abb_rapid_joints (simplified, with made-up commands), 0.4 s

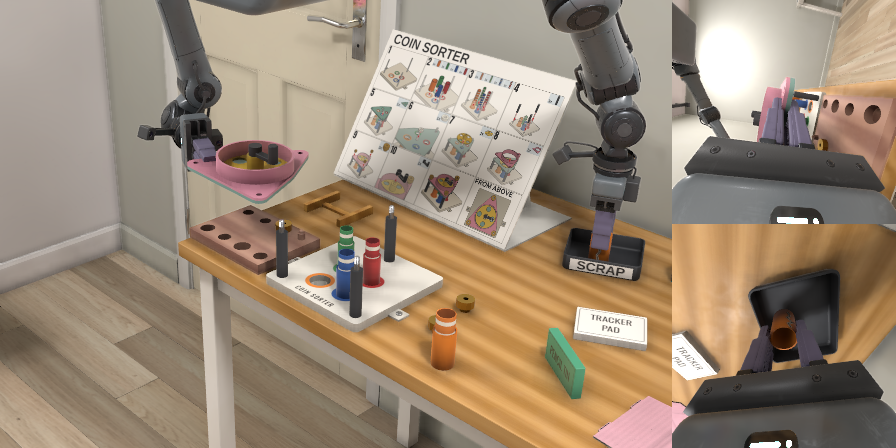R joints 66 9 -131 31 -44 20 -163, 575 -247 43, 0 0 -100, 92 39 0, 34. L joints 45 48 -126 59 -43 90 63, 169 309 127, -40 -92 -2, 0 2 -100, 9. Torso joints 692. Base. Camera -777 -927 770, 64 63 -44, 70 -71 2
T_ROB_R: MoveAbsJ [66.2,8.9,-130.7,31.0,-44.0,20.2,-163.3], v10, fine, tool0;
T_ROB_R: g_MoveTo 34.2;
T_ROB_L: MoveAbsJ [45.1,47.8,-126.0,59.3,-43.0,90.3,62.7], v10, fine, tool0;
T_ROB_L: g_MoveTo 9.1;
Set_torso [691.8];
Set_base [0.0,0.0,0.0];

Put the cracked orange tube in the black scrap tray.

T_ROB_R: MoveAbsJ [66.4,9.0,-130.5,31.4,-44.1,19.9,-163.2], v10, fine, tool0;
T_ROB_R: g_MoveTo 43.2;
T_ROB_L: MoveAbsJ [45.1,47.5,-126.6,59.0,-42.4,91.4,62.4], v10, fine, tool0;
T_ROB_L: g_MoveTo 0.0;
Set_base [0.0,0.1,0.0];
